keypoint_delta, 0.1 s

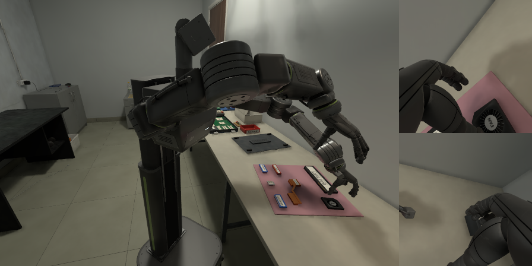R 391 254 447, 0 100 0, 84 0 -54, 81, tips 13 -10 103, 18 89 104, 3 90 105, -11 90 102, -24 88 86. L 562 499 553, 0 100 0, -100 0 5, 71, tips 12 3 105, 20 -81 106, 5 -81 106, -8 -34 55, -18 -33 50. Base. Camera 572, 0 41 91, 100 -1 0

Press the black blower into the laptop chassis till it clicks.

R500500500 L500499500504500499495500500t500500500i500500500m500500500r500500500l500500500 B500500500
